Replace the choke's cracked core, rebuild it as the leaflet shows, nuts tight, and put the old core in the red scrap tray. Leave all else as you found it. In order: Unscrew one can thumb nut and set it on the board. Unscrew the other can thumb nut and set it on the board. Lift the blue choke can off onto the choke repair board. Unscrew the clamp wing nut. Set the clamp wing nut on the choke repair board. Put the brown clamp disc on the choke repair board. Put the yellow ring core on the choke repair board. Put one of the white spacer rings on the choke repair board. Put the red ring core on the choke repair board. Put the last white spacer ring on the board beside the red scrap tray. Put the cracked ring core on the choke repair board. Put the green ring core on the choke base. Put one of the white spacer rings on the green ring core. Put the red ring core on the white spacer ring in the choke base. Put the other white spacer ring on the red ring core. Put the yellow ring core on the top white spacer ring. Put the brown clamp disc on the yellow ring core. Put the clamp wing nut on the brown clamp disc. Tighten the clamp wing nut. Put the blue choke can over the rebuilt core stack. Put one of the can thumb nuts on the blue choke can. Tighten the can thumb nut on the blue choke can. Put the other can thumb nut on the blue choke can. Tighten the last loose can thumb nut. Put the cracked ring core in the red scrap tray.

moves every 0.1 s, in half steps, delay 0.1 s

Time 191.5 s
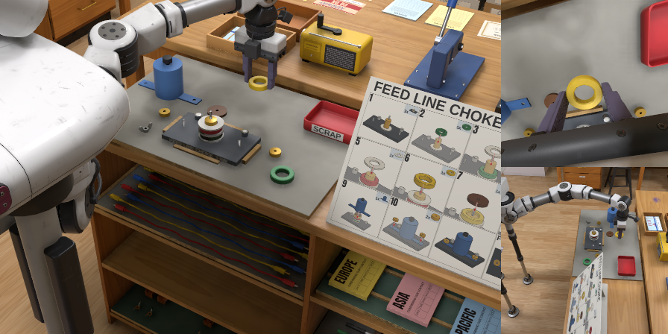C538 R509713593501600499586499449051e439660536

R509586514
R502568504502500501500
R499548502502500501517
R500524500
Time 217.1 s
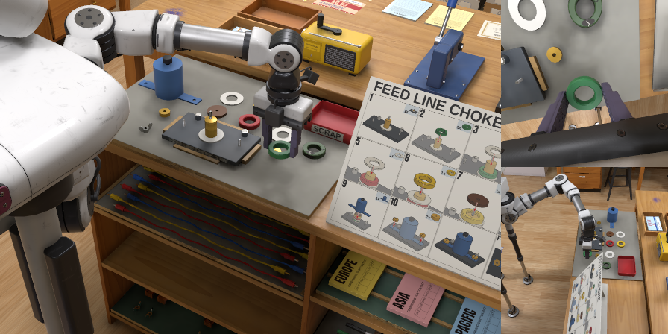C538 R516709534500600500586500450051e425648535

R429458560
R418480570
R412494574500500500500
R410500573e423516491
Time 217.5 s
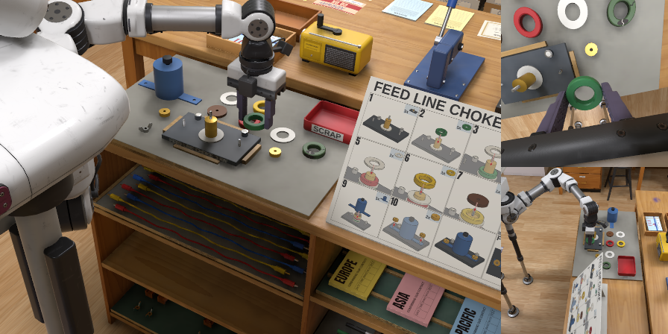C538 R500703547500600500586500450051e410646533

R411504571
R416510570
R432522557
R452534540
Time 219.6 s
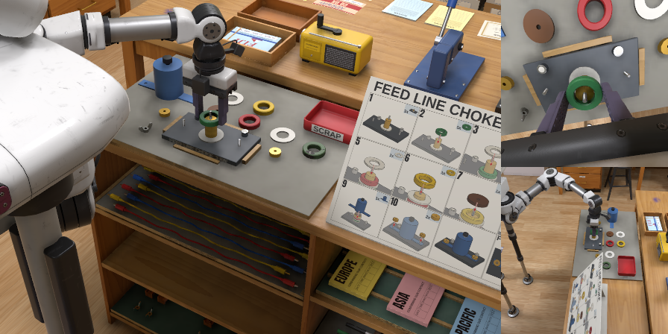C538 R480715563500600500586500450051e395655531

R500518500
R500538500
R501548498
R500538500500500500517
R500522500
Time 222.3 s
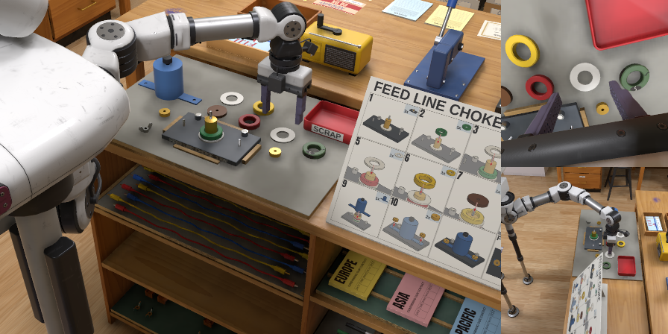C538 R521720568500600499586500450073e436659537

R502530501
hold
hold
hold
R499514502
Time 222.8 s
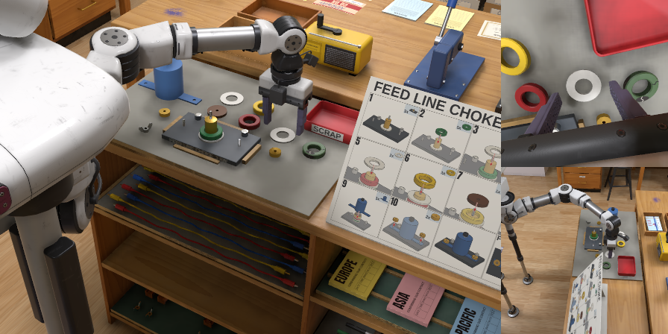C538 R521724568500600500586500450073e436661537

R499526502
R500530500
R500522500
R500514500
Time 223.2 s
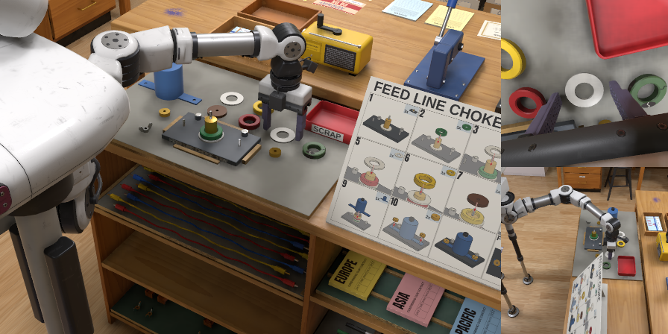C538 R521728568500600500586500450073e436663537

hold
R500502500
R500500500500500500471
hold
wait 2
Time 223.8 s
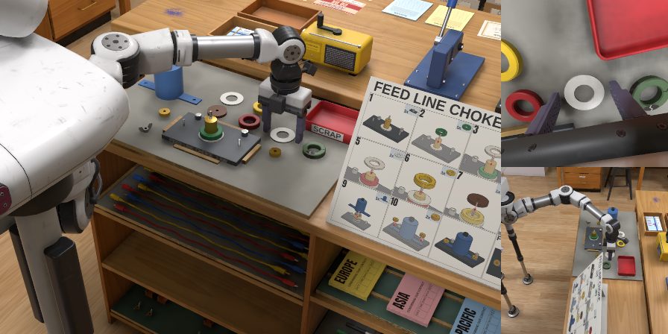C538 R521729568500600500586500450073e436664537

hold
hold
hold
hold
R500468500
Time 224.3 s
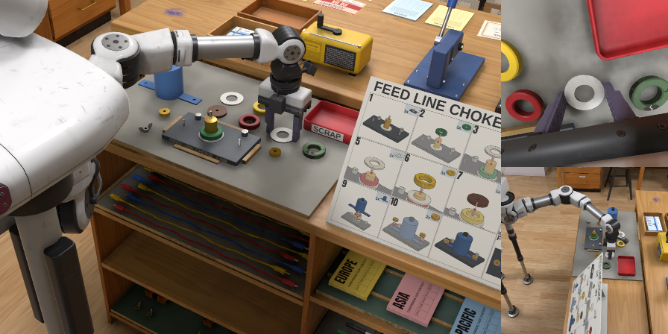C538 R521729568500600500586500450056e436664537

R498434499
R490402499
R476398497
R449410495
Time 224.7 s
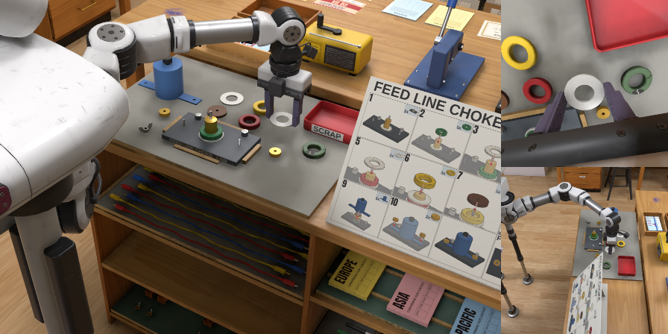C538 R519713568500600500586500450056e434656536

R424432490
R401460486e399480494
R390484487
R383500486
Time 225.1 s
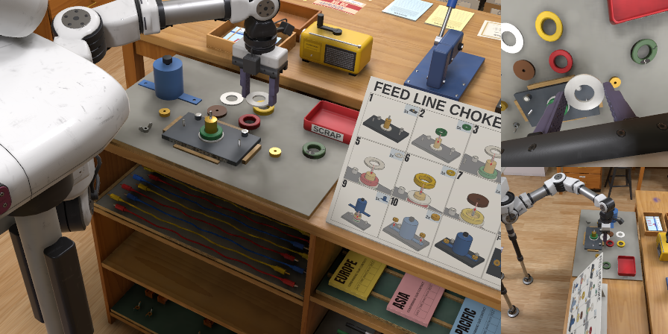C538 R501703566501600501586500450056e415650535

R386508485
R407522485
R433534489
R464544495
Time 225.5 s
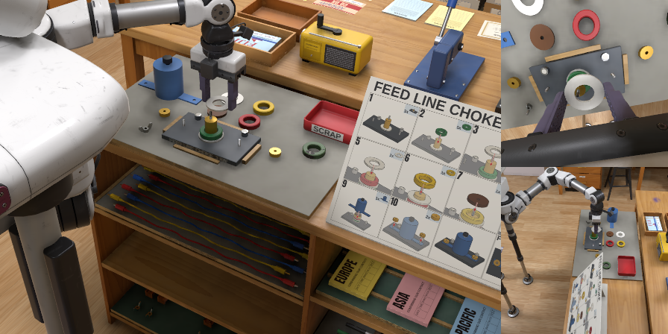C538 R482707563500600500586500450056e397651531

R486542498
R500528500
R500510500
hold
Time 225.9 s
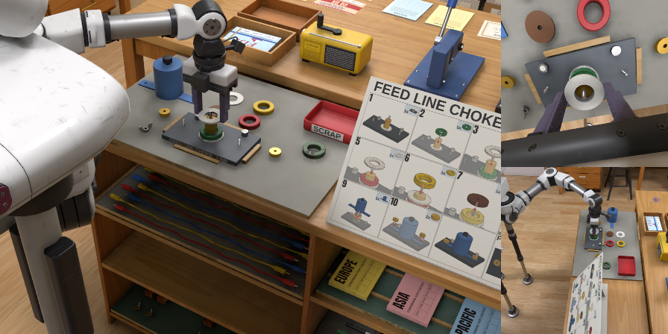C538 R480713563500600500586500450056e395654531

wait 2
R500502500
R500504500
R502508501
R502510501
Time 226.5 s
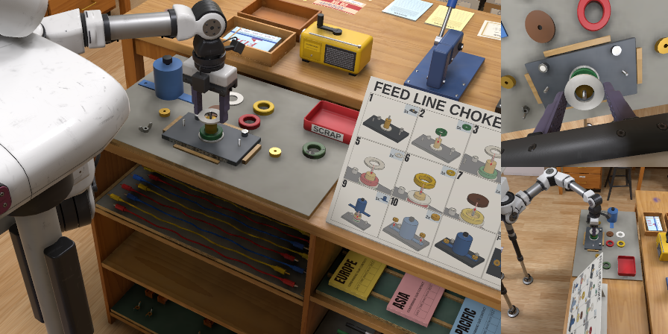C538 R480713563500600500586500450056e395654531

R500510500
R500508500
R500506500
R500506500
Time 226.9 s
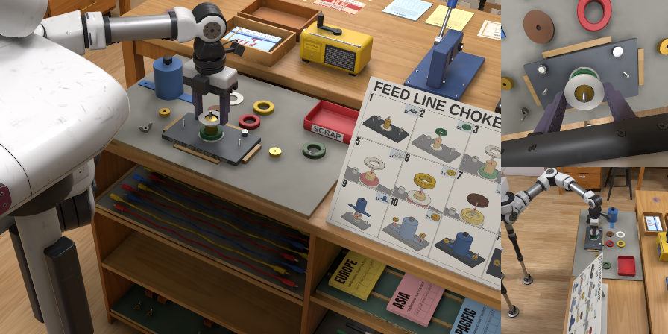C538 R480715563500600500586500450056e395655531

hold
hold
R500518500
R500532500
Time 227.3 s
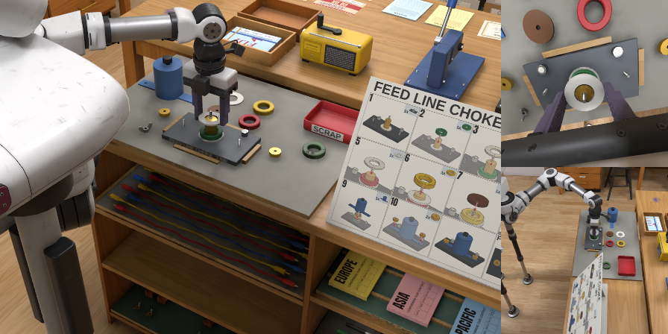C538 R480715563500600500586500450056e395655531

R500536500
R500538500500500500516
R500542500
hold
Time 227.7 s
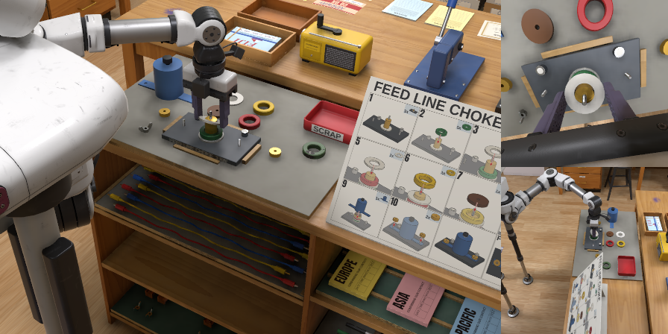C538 R480717563500600501586500450057e395656531

hold
hold
hold
R500500500
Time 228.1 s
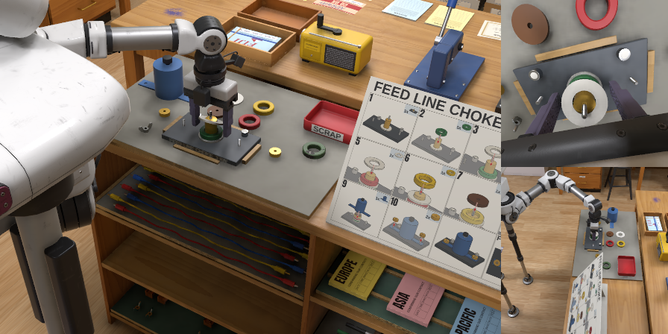C538 R480721563500600500586500450073e395658531

hold
hold
hold
R500470500
R502440501500500500495
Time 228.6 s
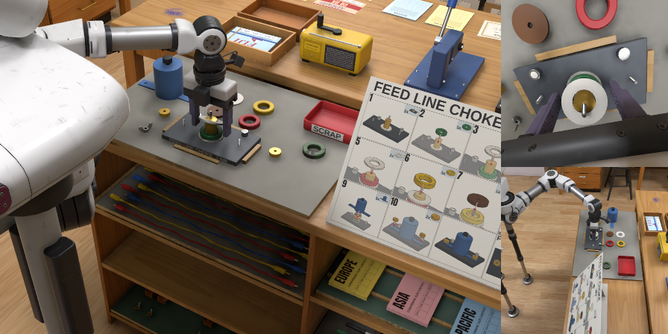C538 R480721563500600500586500450073e395657531

R509424508
R521432516
R544448535
R565468551
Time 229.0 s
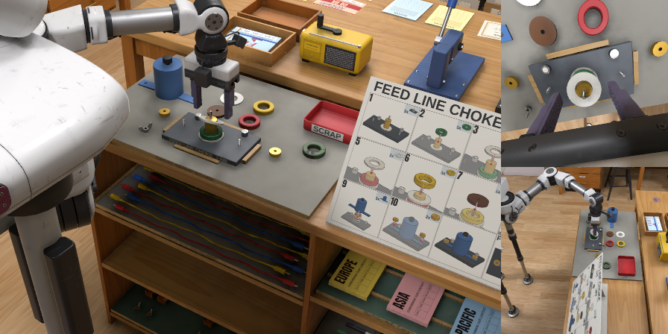C538 R483707565500600500586500450068e400651532

R578496560
R576522558
R562554548
R542574534
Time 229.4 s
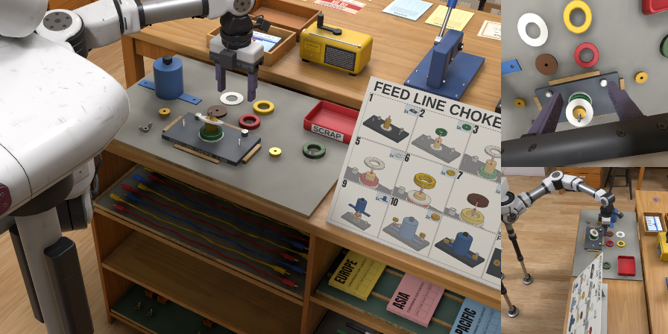C538 R498707576500600499586500450068e418654536

R523576520
R511562509
R503536503
hold
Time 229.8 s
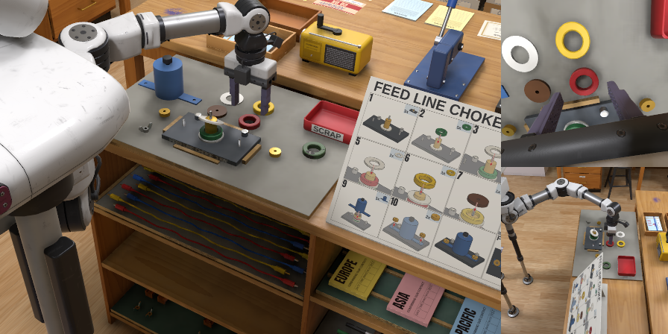C538 R502721580500600500586500450068e422661537

hold
R500500500
hold
R500510500
R500526500
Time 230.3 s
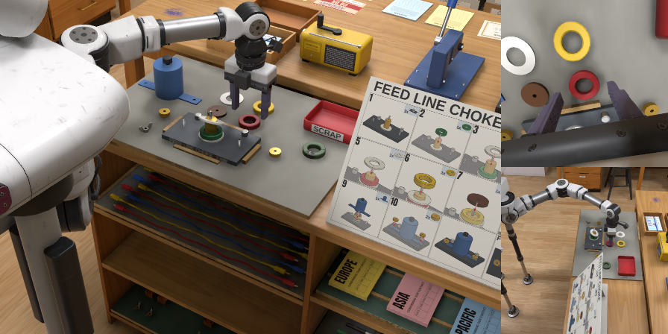C538 R502721580500600500586500450068e422661537

R500536500
R500534500
R500524500500500500471
R500514500
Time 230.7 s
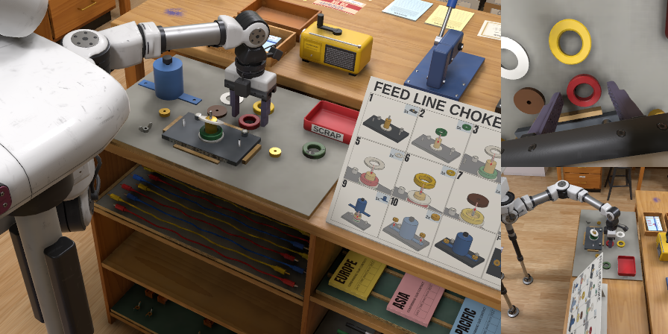C538 R502728580500600500586500450068e422664538

hold
hold
hold
hold
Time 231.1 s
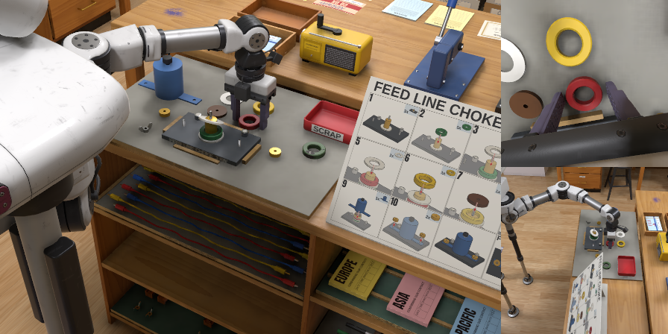C538 R502729580500600500586500450052e422664538

hold
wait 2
R500466500
R498432499
R491400495
